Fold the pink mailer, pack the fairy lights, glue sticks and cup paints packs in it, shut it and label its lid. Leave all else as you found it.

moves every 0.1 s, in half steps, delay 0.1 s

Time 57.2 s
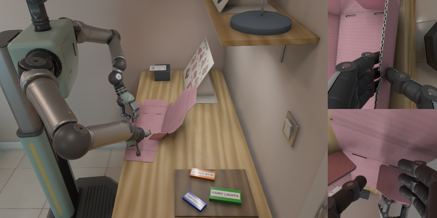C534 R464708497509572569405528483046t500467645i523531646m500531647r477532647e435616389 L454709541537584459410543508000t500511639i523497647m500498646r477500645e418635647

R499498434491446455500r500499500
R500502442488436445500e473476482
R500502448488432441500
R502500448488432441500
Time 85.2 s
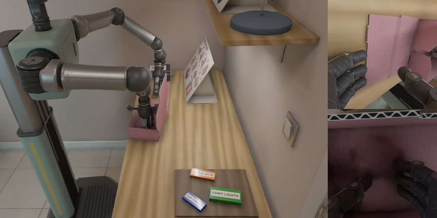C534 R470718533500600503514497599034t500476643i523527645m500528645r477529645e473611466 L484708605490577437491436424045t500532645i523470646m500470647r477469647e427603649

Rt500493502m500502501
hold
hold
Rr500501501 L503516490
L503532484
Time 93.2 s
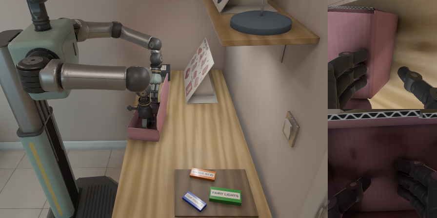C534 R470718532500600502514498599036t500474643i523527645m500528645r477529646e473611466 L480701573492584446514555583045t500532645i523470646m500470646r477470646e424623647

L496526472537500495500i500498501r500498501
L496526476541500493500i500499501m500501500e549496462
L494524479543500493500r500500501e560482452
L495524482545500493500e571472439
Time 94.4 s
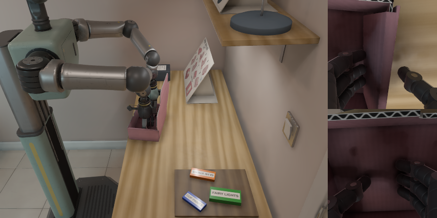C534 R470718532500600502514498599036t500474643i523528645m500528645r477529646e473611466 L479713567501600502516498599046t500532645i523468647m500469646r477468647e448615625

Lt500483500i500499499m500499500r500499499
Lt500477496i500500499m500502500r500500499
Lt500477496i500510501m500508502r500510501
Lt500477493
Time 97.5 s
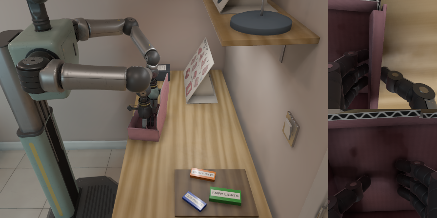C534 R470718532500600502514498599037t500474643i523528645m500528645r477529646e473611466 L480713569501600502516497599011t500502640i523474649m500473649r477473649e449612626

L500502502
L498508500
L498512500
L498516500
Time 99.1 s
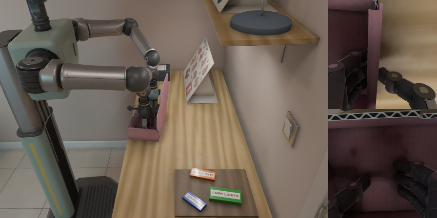C534 R470718532500600502514498599037t500474643i523528645m500528645r477529646e473611466 L480714569501600502516498599004t500500638i523478650m500478650r477478650e449613626

L496510498
hold
hold
L496508498t500493496i500505499m500505499r500505499
L496504498t500500499i500501500m500501500r500501500
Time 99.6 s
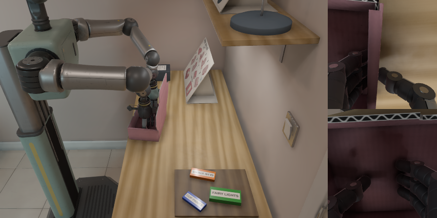C534 R470718532500600502514498599037t500474643i523528645m500528645r477529646e473611466 L480714569501600502516498599004t500500638i523478650m500478650r477478650e449613626

L498502498t500501500i500499500m500499500r500499500
L498498500500500502500
L498482498490500501500t500501500i500499500m500499500r500499500
L500462496482500503500i500499500m500499500r500499500
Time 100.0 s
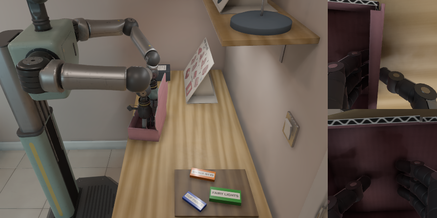C534 R470718532500600502514498599037t500474643i523528645m500528645r477529646e473611466 L480714569500600502516498599008t500502638i523477650m500477650r477477650e448613626

L500440496480500502500t500505500i500496499m500496499r500496499
L502430502484500503500t500515504i500497498m500497498r500497498
L505440516490500503500t500524505i500496497m500496497r500496497
L506458529494500502500t500521505e482466525
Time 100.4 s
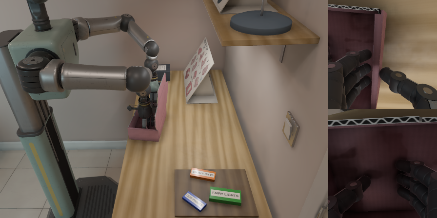C534 R470718532500600502514498599037t500474643i523528645m500528645r477529646e473610466 L480703569499599489516511598015t500507639i523475650m500475650r477475649e443608634

L502478524t500514503i500499498m500499498r500499498e489472515
L501492508t500506502
Li500501499m500501499r500501499
Lr500501500
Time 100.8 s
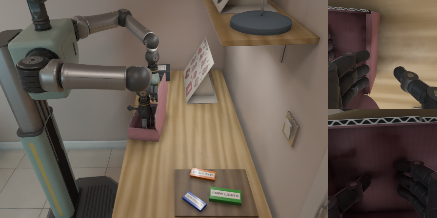C534 R470718532500600502514498599037t500474643i523528645m500528645r477529646e473610466 L480697574498599486516514598036t500527644i523473647m500473647r477473647e440603638

L500502498
L496510498
L492520495
L494522496
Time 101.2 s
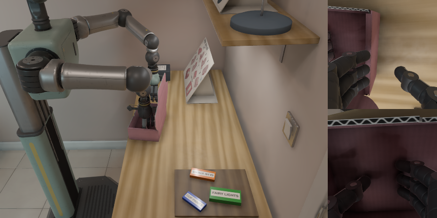C534 R470718532500600502514498599037t500474643i523528645m500528645r477529646e473610466 L480698573498599486516514598036t500527645i523474646m500474646r477474647e440604638

L498520498
L500522500
L500530500
Li500499501m500499501
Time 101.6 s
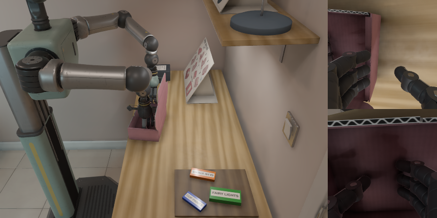C534 R470718532500600502514498599037t500474643i523528645m500529645r477529646e473610466 L479700573499599485517515597035t500527645i523474646m500474646r477475646e439605638

Li500499502m500499502
Lr500498502
L500526502
Li500499502
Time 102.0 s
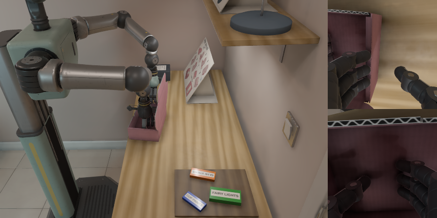C534 R470718532500600502514498599037t500474643i523528645m500529646r477529646e473610466 L479700573498599484517517597035t500527645i523475645m500475645r477475645e439606639

R498514494 L498518502m500498502r500498502
R500508498 L496512500i500499503m500498503
R500508498496494500500 L490510499506494500500r500498502
R502508496496488500500t500496501 L484508499506490500500i500499502
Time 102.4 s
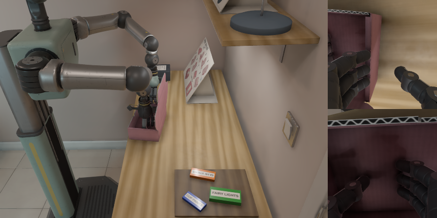C534 R470718533500600502514499599039t500472644i523527645m500528646r477529646e473610466 L479700573498599484516516597035t500527645i523475647m500474647r477474647e439606639

R502508494496486500500 L478510498506486500500
R502508494498486500500 L474510500504486500500i500497501m500498501
R502508494498486500500 L476508502502486500500i500499500m500499500r500501500
R503508492498486500500 L476506502502486500500i500500499m500500499
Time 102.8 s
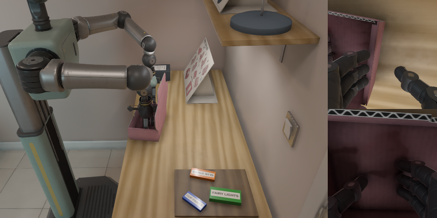C534 R471718532499600501502499600041t500469645i523530646m500529646r477528646e473609467 L476701573500599485505515599037t500527645i523473648m500472648r477472648e437607641

R503508492498486500500 L476504502504486502500m500501499r500502499
R503508492496488498500 L480504502504486502500i500501499r500503499
R500508494496492498500 L484504501m500502499r500504499
Lr500505499
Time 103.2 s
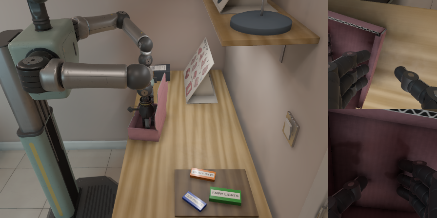C534 R471718532500600501494499600043t500469645i523531646m500529646r477528646e473609467 L472701573501599485496515599037t500527645i523474647m500473647r477471647e435607642

Rt500499500i500500501m500502501r500503501 Lr500506499
Lm500501499
Rt500498500m500503501r500505501 L498504498500502502500t500498500i500503500m500503500r500502500
R498504496t500495500i500504501m500508501r500509501 L511504481498522502500t500495500i500506500m500505500r500501500
R500494500498502500500t500491500i500509501m500512501r500514500 L523508466496540502500t500495500
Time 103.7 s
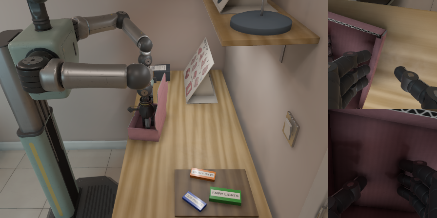C534 R471718532500600501494499600044t500468645i523532646m500530646r477530646e473609467 L472701572500599485499515599034t500527645i523475647m500475646r477473646e435607642

R498458500498512500500t500489500i500514500m500517500r500518499 L523524468496530500500t500495500i500506500m500505500r500499500
R494416496498522498500t500490500i500511500m500511499r500511499 L511538483498512500500t500495500i500506500m500505500r500499500e520516477
R491394491500526498500i500505499m500504499r500504500e503426484 L502528494t500495500i500506500m500505500e513510485
R487400481500526498500i500501500r500499500e500412480 L498510498t500495500i500506500m500505500
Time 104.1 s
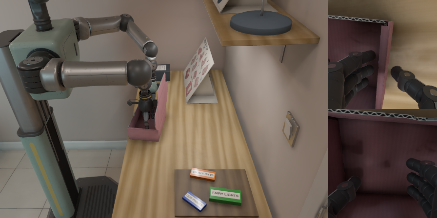C534 R471706532500600500505500600069t500458645i523544647m500545647r477546646e473604466 L477707567497598483516517597023t500521645i523482647m500481647r477472647e440609637

R484430451500520498500i500499500m500498500r500498500e495416462 L498502498t500495500i500506500m500505500
R478466416498510498500r500498500e493442437 L498502498t500495500i500506500m500505500
R476488398498504496500 Lt500495500i500506499m500505500
R476496394498502496500 Lt500495500i500506499m500505500
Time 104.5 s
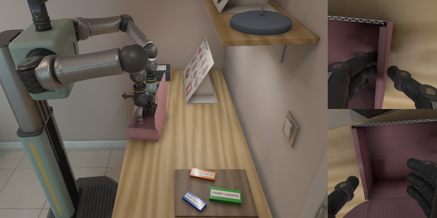C534 R467693519502600500517500599070t500455645i523543647m500544646r477544646e473587457 L477708567497598483516518597012t500516645i523489647m500486647r477472647e441610636

R478500396498500496500 Lt500499500i500501499m500505500
R482498396498500494500 Lm500505500
R500498400e471492408 L492500499500496500500t500497499i500502499m500501499r500501500
R524498401498502496500e463502401 L490500499500492500500t500494498i500504499m500502499r500502500
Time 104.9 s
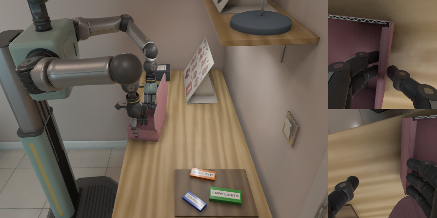C534 R464693496506600499517500599070t500455645i523543647m500543646r477544646e469585436 L477708567497598483516518597008t500515645i523490647m500490647r477472647e441610636

R549500415498502494500 L486500499500488500500t500490496i500505498m500503498r500504499
R568500423 L484498499500486500500t500490496i500506498m500504498r500504499
R575498432498500496500 L484498499500486500500m500505498
R579498434498500494500 L482498501500484500500m500506498
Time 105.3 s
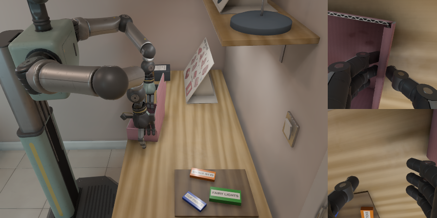C534 R479693476510599498518500598070t500455645i523543647m500543646r477543646e459586414 L473708567499598482505518598006t500512645i523491646m500489647r477476646e439611638

R579498436498502494500 L482498501500484498500
R577498436498502496500e482496475 L484498499500486498500i500504499
R577498436498500496500 L490500499500492500500
R581496436498500494500
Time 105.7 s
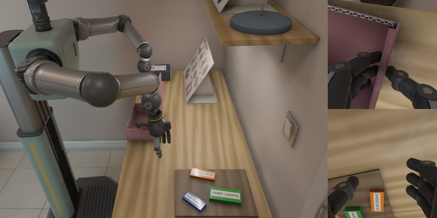C534 R497693462514599497519500598070t500455645i523543647m500543646r477543646e454586407 L471708567501598482495518598006t500512645i523492646m500489647r477476646e437612640

R579498434498502494500
R579498434498502494500
R577498438500502494500e498520494
R579496436500502494500e504522500
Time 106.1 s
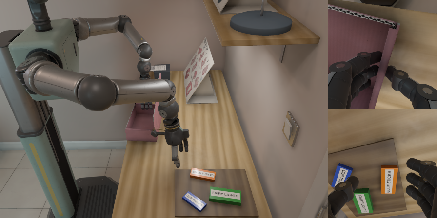C534 R515693447518598497520500598070t500455645i523543647m500543646r477543646e453589405 L471708567501598482495518598006t500512645i523492646m500489647r477476646e437612640

R579496434498500494500e509514509
R579496438498500494500e517508519
R577500438498502494500e522512526
R579504436498502494500e526516532
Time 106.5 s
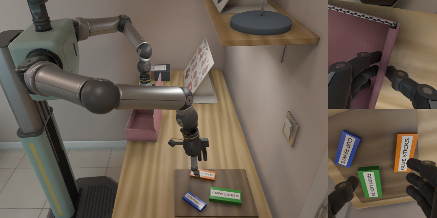C534 R531692435521598496520500598070t500455645i523543647m500543646r477543646e454590406 L471708567501598482496518598006t500512645i523492646m500489647r477476646e437612640

R575522439e533530543
R562540449e538544551 Li500503499m500507497
R536528471e525530534
R511506491498500496500e509510515 Le504498496
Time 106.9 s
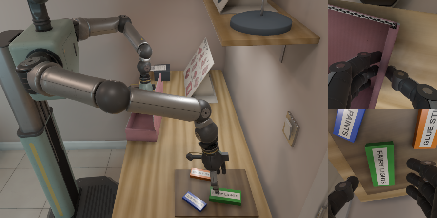C534 R547699422522597495521500598070t500455645i523543647m500543646r477543646e461596415 L471708567501598482496518598006t500512645i523492646m500489647r477476646e437612640

hold
R494496502
hold
hold
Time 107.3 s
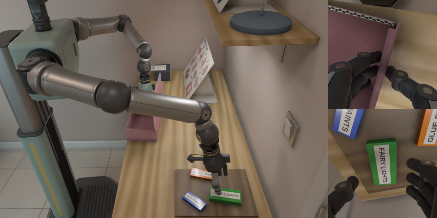C534 R547699422524597495521500598070t500455645i523543647m500543646r477543646e461597415 L470708567501598483496518598005t500512645i523492646m500489647r477476646e437611640

hold
L498498502
R496496504 L498496504
hold
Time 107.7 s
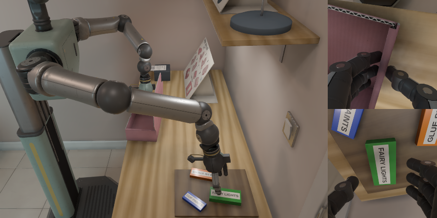C534 R547699422524597495521500598070t500455645i523543647m500543646r477543646e461597415 L471708567501598482496518598005t500512645i523492646m500489647r477476646e437611640

L498498502
R498498500
hold
R500514500
R506544498500498500500
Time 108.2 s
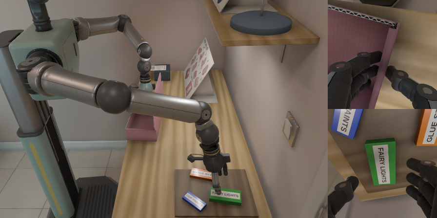C534 R548700422524597495521500598070t500455645i523543647m500543646r477543646e462598416 L471708567501598482496518598005t500512645i523492646m500489647r477476646e437611640

R508558497
R508552497500498500500
R506542498
R506534500
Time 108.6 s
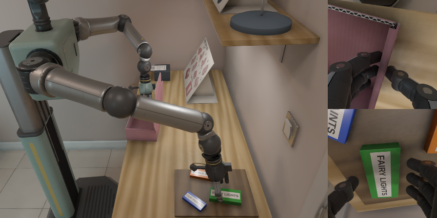C534 R550711422523597495519500598070t500455645i523543647m500543646r477543646e464605420 L471708567501598482496518598005t500512645i523492646m500489647r477476646e437611640

R502524498
R500510500
hold
hold
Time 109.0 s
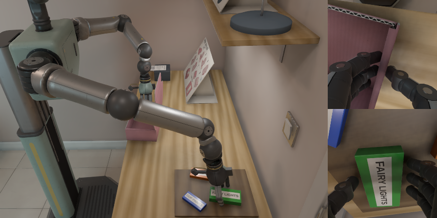C534 R551716421524597495519500598070t500455645i523543647m500543646r477543646e465610424 L471708567501598482496518598005t500512645i523492646m500489647r477476646e437611640

Lt500493498m500508497
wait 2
R494496500
hold
R496498500
hold
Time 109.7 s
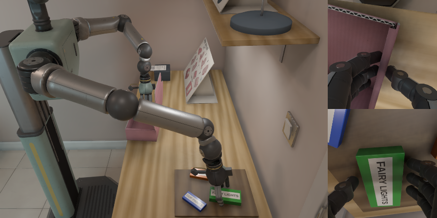C534 R550715421524597495519500598070t500455645i523543647m500543646r477543646e465610423 L471708567501598482496518598005t500512645i523492647m500489647r477476646e437611640

hold
Rt500504500i500497500m500496500r500496500
R496496500t500505500i500495500m500495500r500495500
Rm500495500r500495500
Rt500505500i500495500m500495500r500495500
R498496502t500505500i500495500m500495500r500495500
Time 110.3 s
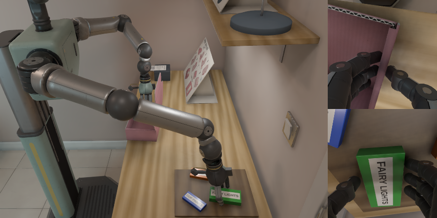C534 R550715421524597495519500598063t500459645i523540647m500539646r477540646e465610423 L471708567501598482496518598005t500512645i523492647m500489647r477476646e437611640

Rt500505500i500495500m500495500r500495500
Rt500505500i500495500m500495500r500495500
R496498500t500500499i500495500m500499500r500495500
Rt500501500i500499500r500499500
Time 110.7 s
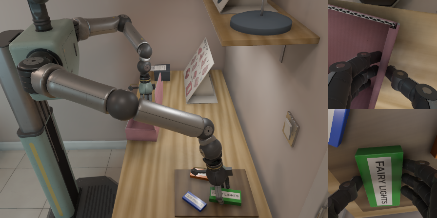C534 R551715421524597495519500598055t500462645i523535647m500535647r477535646e465610424 L471708567501598482496518598005t500512645i523492647m500489647r477476646e437611640

Rt500505500i500499500m500498500r500499500
R494494502t500510499i500498500m500496500r500498500
R488468503t500511498i500497499
R482440505i500495499m500495499r500496499
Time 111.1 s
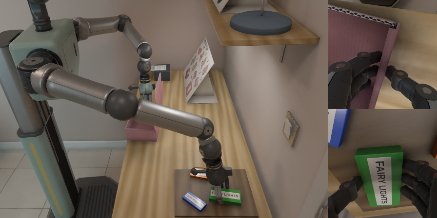C534 R550713421524597495519500598054t500464645i523535647m500535647r477534647e464607421 L471708567501598482496518598005t500512645i523492647m500489647r477476646e437611640

R473412506i500493499m500493499r500495500
R463404511
R446422528t500508499m500492499r500498500
R428448547
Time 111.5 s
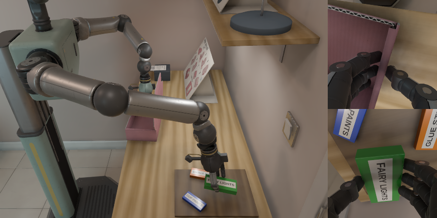C534 R544696423524597495519500598053t500464645i523535647m500535647r477531647e460597413 L471708567501598482496518598005t500512645i523492647m500489647r477476646e437611640

R417476558500498502500
R413490564
R413496566500498500500
R413500566500498500500
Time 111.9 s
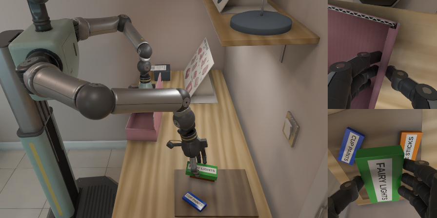C534 R526692436524597495518500598053t500464645i523535647m500535647r477530646e452592403 L471708567501598482496518598005t500512645i523492647m500489647r477476646e437611640

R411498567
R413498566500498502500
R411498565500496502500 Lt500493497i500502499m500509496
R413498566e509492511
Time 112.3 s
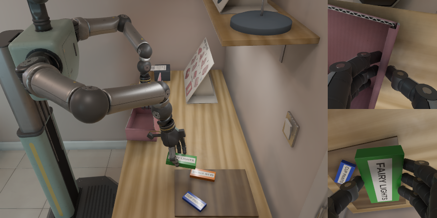C534 R507691451524597496517500599053t500464645i523535647m500535647r477530646e448592399 L471708567501598482496518598005t500512645i523492647m500489647r477476646e437611640

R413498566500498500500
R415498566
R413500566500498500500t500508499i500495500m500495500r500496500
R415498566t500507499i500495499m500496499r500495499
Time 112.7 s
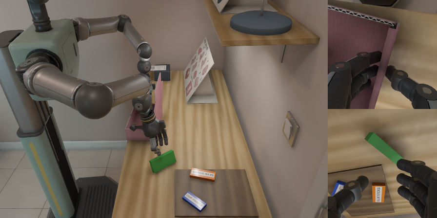C534 R488691465524597496516500599039t500471644i523529646m500528646r477530646e451592402 L471708567501598482496518598005t500512645i523492647m500489647r477476646e437611640

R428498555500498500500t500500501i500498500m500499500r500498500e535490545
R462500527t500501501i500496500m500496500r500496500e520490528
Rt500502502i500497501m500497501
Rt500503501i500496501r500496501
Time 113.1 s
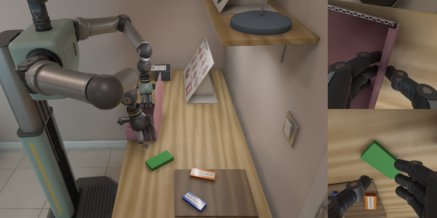C534 R476691474524597496514500599033t500474644i523525646m500525646r477526646e457590410 L471708567501598482496518598005t500512645i523492647m500489647r477476646e437611640

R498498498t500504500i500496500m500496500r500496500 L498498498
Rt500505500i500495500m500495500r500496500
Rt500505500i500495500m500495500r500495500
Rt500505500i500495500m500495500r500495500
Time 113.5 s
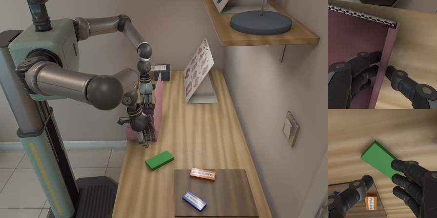C534 R476691474524597496514500599025t500478645i523520647m500521646r477522646e457590410 L471708567501598482496518598005t500512645i523492647m500489647r477476646e437611640

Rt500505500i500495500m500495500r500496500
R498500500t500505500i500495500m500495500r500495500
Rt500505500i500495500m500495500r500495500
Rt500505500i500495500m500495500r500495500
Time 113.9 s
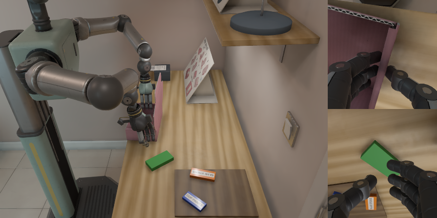C534 R476691474524597496514500599012t500484645i523514647m500514647r477516647e457590410 L471708567501598482496518598005t500512645i523492647m500489647r477476646e437611640

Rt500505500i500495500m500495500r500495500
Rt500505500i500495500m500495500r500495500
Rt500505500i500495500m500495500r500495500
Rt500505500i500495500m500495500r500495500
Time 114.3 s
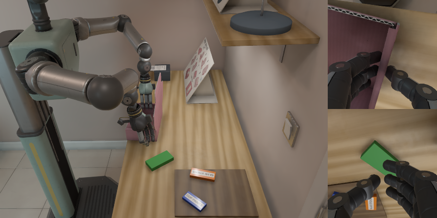C534 R476691474524597496514500599003t500489645i523509647m500510647r477511647e457590410 L471708567501598482496518598005t500512645i523492647m500489647r477476646e437611640

R502500502500486504500t500496500i500504500m500504500r500503500
R510502507497452516500t500491500i500509500m500509500r500508500
R517506509494424528500t500488500i500513500m500512500r500512500
R523510510494414532500t500487500i500513500m500513500r500512500e512496521
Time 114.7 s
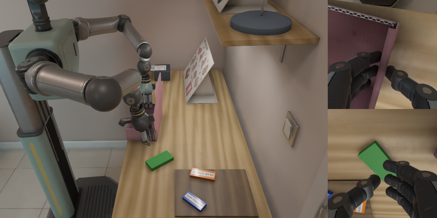C534 R477692475517599500491502600008t500486645i523512647m500513647r477513647e457591409 L471708567501598482496518598005t500512645i523492647m500489647r477476646e437611640

R532522504494422528500t500487500i500513500m500513500r500512500e522498534
R547544488497450518500t500487500i500512500m500512500r500512500
R546552477499474508500t500487500i500512500m500512500r500512500
R525530484t500487500i500512500m500512500r500512500
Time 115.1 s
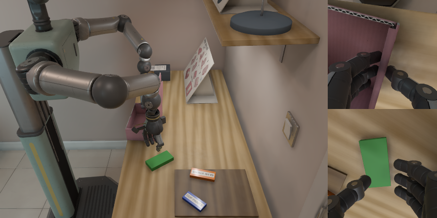C534 R486700474500600500446500584037t500472645i523527647m500527647r477527647e460592414 L471708567501598482496518598005t500512645i523492647m500489647r477476646e437612640

Rt500487500i500512500m500512500r500512500
Rt500490500i500510500m500510500r500510500
Rt500493500
hold
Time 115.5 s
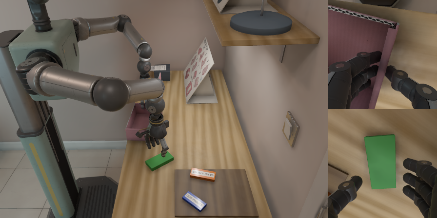C534 R488702473500600500444500583062t500460645i523540647m500540647r477540647e460594414 L471708567501598482496518598005t500512645i523492647m500489647r477476646e437611640

R498500500
R500500500
hold
R498498502
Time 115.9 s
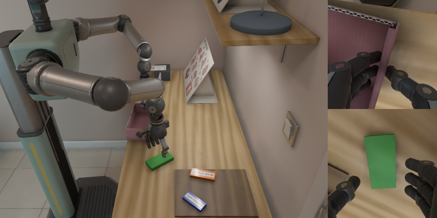C534 R488702473500600500444500583066t500457645i523541647m500542647r477541647e460594414 L471708567501598482496518598005t500512645i523492647m500489647r477476646e437612640

hold
hold
R498530498
R500560498
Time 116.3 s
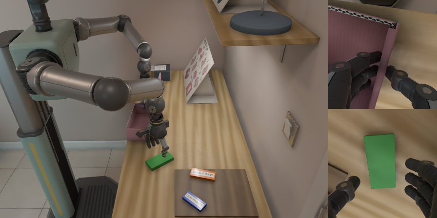C534 R488705473500600500444500583066t500457645i523541647m500542647r477541647e461595415 L471708567501598482496518598005t500512645i523492647m500489647r477476646e437612640

R500560498
R500546500500502500500
R498540500e511522517
R496534500
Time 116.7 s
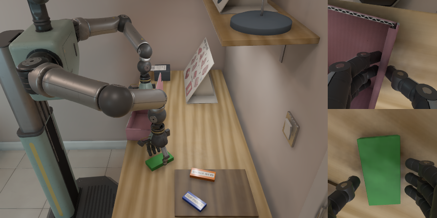C534 R488715473500600500444500583066t500457645i523541647m500542647r477541647e462601416 L471708567501598482496518598005t500512645i523492647m500489647r477476646e437612640

R498518500
hold
hold
hold
